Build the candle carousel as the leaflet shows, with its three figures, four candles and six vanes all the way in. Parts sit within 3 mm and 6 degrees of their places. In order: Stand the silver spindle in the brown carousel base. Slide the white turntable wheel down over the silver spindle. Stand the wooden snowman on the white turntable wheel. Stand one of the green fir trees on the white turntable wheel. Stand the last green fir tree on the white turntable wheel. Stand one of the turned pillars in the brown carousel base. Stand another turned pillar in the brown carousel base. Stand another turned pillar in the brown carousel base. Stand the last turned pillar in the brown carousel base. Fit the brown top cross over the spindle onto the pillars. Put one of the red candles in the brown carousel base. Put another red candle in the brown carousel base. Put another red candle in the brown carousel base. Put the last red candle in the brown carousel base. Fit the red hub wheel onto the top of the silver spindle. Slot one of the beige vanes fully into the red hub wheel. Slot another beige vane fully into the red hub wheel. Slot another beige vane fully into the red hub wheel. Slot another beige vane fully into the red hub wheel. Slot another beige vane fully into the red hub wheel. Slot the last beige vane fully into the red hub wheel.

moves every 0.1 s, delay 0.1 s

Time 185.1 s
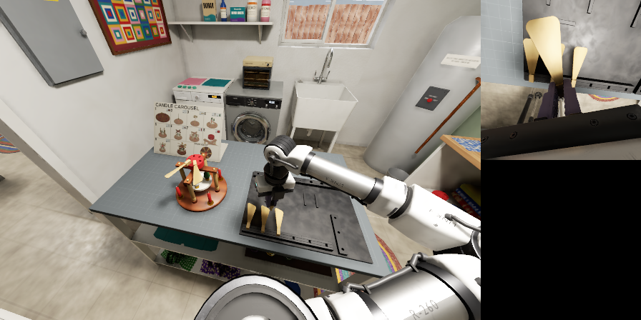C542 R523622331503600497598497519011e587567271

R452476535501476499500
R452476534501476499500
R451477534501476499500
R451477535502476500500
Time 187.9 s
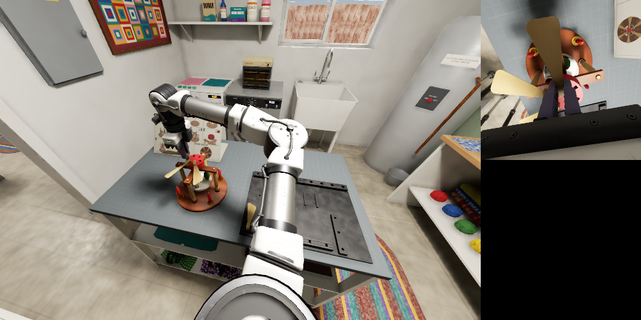C542 R445603372503600507523492597011e525558330

R500505500
R500505500
R500505500
hold
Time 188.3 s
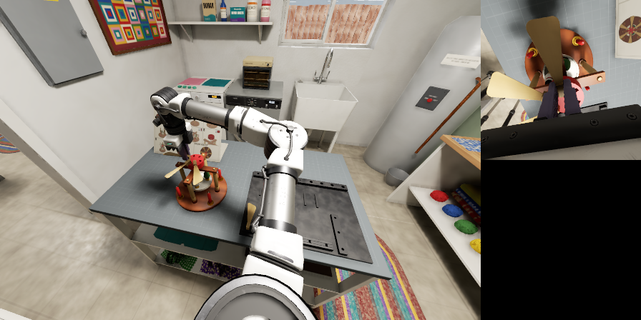C542 R446605373503600507523492597011e525560331

R500501500500500500510
R500500500500500500508
hold
hold
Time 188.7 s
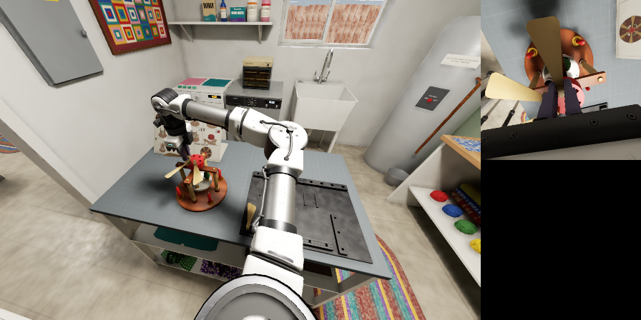C542 R446606373503600507523492597019e525560331

hold
hold
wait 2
R499490500500498500500
R500480498500496500500
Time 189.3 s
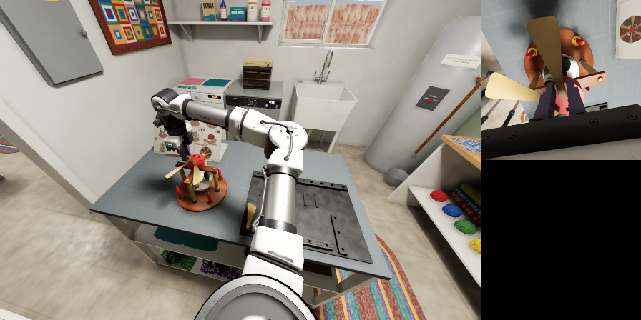C542 R446606372503600507522492597019e525560331

R506475494500493500500
R515478490499490500500
R527485485499486500500
R538493481499482501503
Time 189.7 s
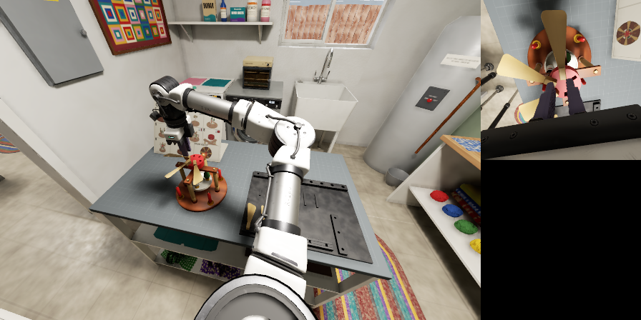C542 R449596370502600507511493599019e528556329

R546503477499479501500e550514482
R550512475498477501500e552514477
R550519474498476500500e551515473
R549523474498475500505
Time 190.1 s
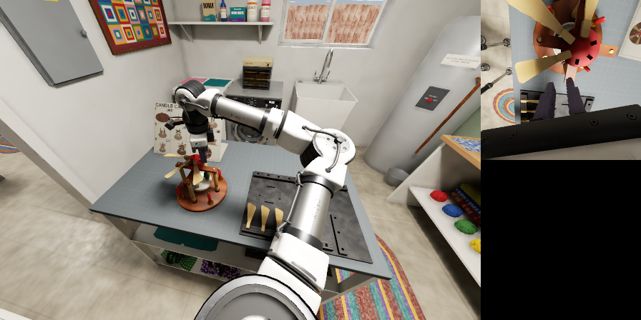C542 R468599360499600506480494598021e547560321

R547526474498474500500
R547528474498474500500
R546528474498474500500e542518460
R546528474498475500500e538510456
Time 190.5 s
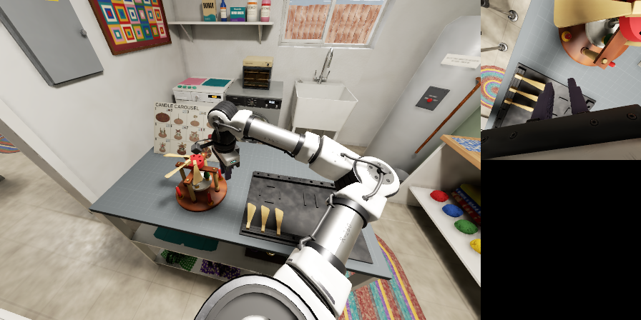C542 R488609349497600503446496584024e566569308

R546528474499475499500e534514455
R546529474499475499503
R546529475499476499500
R546529475498478499500
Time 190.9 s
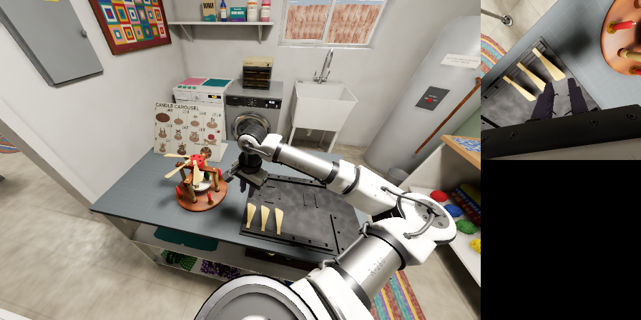C542 R507621338497600500420497560024e580576289

R545529474498479499500
R544530475499480499500
R539529477500483499500
R534527480500487499500
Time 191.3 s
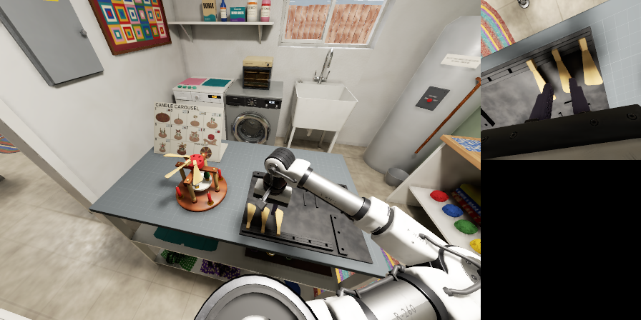C542 R526634327498600498406499534027e589586267

R524522486499491499500
R515515491499494499500
R507508496
hold
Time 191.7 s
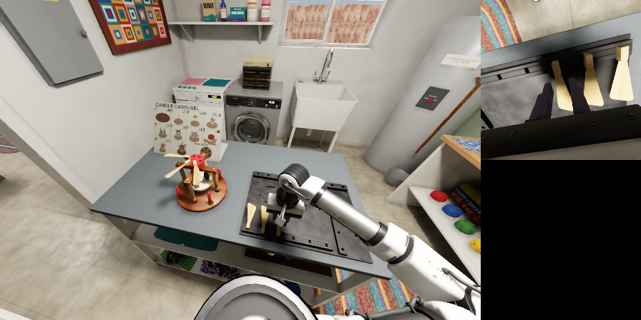C542 R535642322499600497402500522027e591591253

hold
hold
R498506492
R497512486500501500500
R497516487
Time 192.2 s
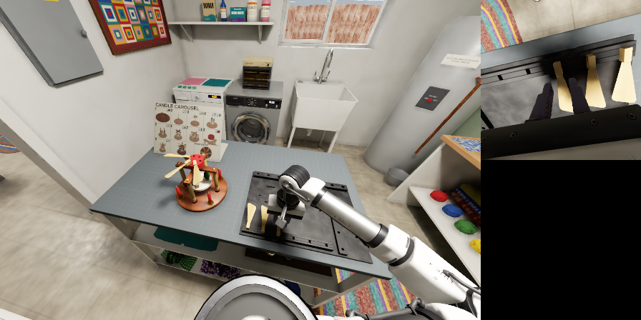C542 R535643321500600496402501522027e591591252

R498515493
R499510498
hold
hold
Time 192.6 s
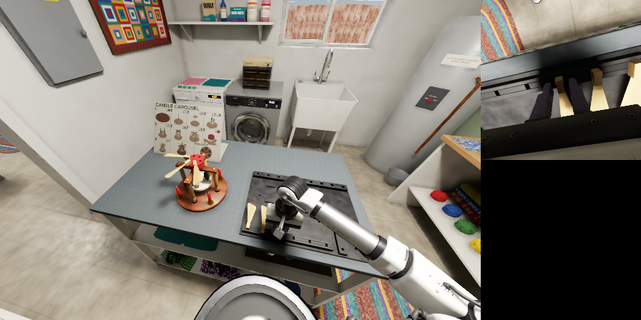C542 R534649317500600497403500523027e591594249

R500500500500500500473
hold
hold
hold
hold
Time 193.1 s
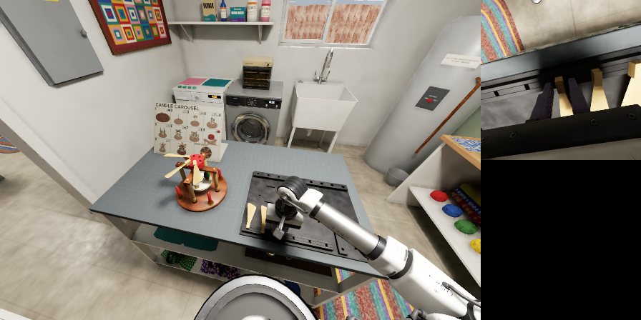C542 R534649317500600497403500523018e591594249

hold
hold
hold
R500492500e500501500
R500483500
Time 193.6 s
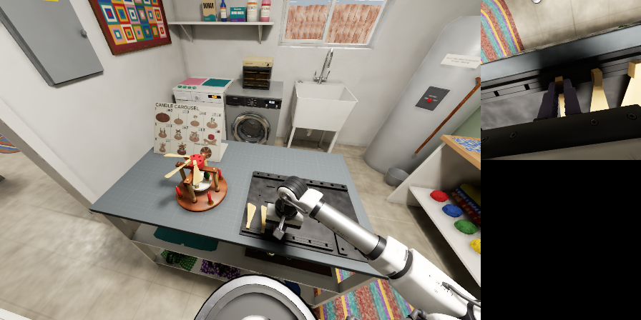C542 R534649317500600497403501523011e591594249

R499476501500501500500
R496473503500502500500
R487469511501504500500
R476466520501506500500
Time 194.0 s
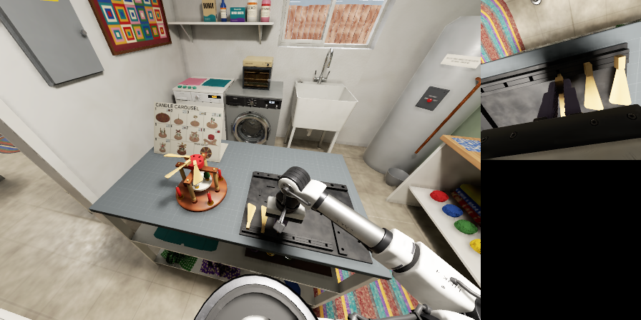C542 R533639318500600497403500525011e591591250

R466466528501507500500
R460468532501508500500
R456470534502509500500
R455472535502509501500
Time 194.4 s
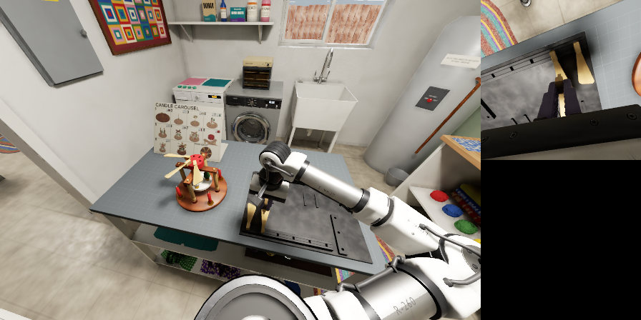C542 R518625330500600499406500535011e588582271

R455473536502509501500
R455473537502510500500
R455473537503510500500
R455473536503510500500
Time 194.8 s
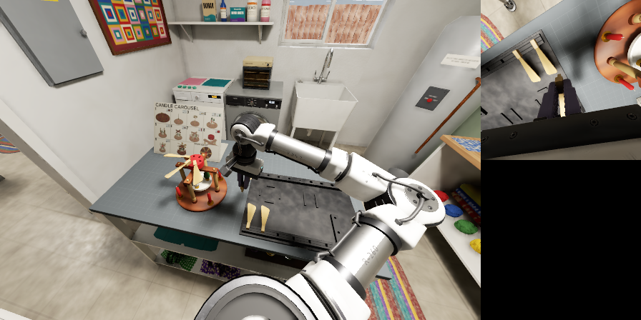C542 R499613345500600502412499548011e577571294

R455474536503509500500
R455475536502509500500
R454477537502509500500
R454480537502508499500
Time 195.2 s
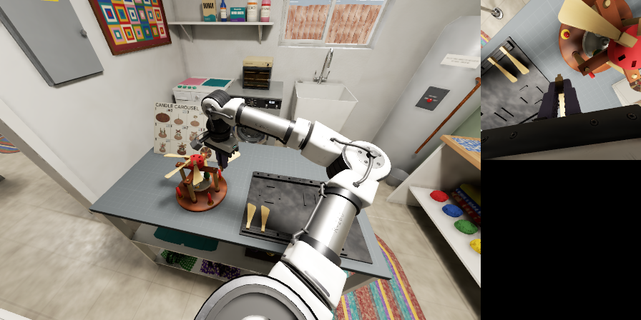C542 R480602360500600504420498559011e560562312

R455487535503507499500
R459495531503506500500
R469502523502504500500
R480505515501503500500
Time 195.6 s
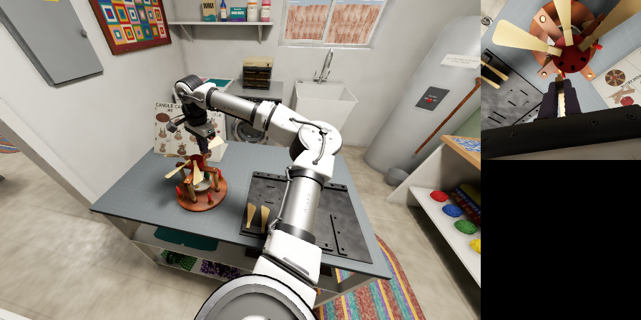C542 R462597374502600507426497567011e540556324

R491504508
hold
hold
hold
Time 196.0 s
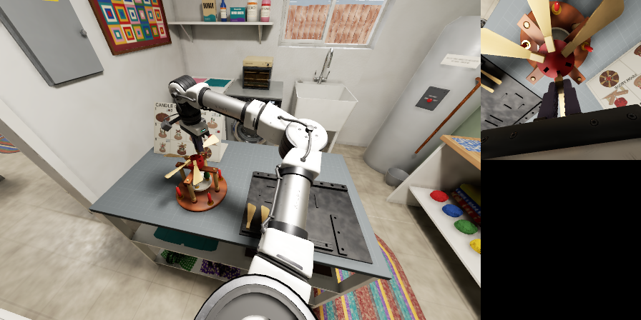C542 R458598377502600507427496568011e534557327

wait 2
R500502500
R500504499500499500500
R499505499
R500505499
